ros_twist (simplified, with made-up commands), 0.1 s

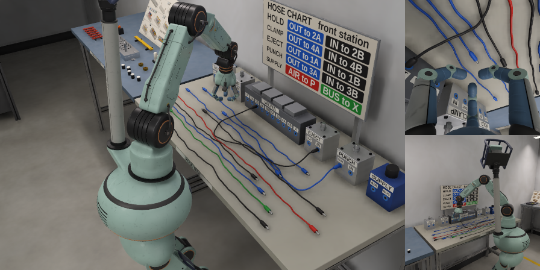R 435 293 82, 2 13 -99, -44 89 11, 24, tips 0 -20 132, 18 10 133, -17 10 133. Base. Camera -385 -1133 1004, 36 75 -56, 88 -48 -7

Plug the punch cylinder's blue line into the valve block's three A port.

twist: {linear: {x: 0.000, y: -0.055, z: -0.127}, angular: {x: 0.02, y: 0.04, z: 0.14}}
gripper: {position: 0.024}
thumb: {thumb_x: 0.000, thumb_y: 0.000, thumb_z: 0.000}
index: {index_x: 0.000, index_y: 0.000, index_z: 0.000}
middle: {middle_x: 0.000, middle_y: 0.000, middle_z: 0.000}
cmd_vel: {linear: {x: 0.000, y: 0.000}, angular: {z: 0.00}}
